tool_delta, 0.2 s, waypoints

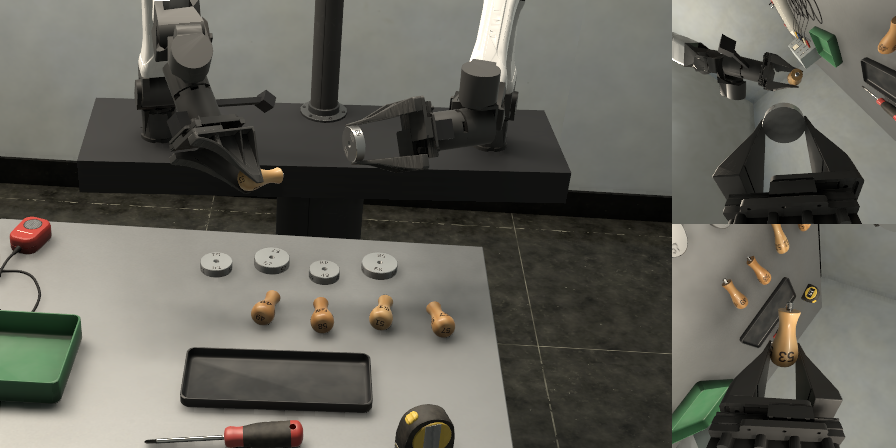R -78 825 1384, 39 63 -67, 51 -75 -41, 33. L 73 787 1441, -93 -1 -38, 19 84 -50, 52. Camera 1035, 3 54 84, 100 -5 0

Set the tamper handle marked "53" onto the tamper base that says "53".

R512520487487497506495 L500500500500500500495
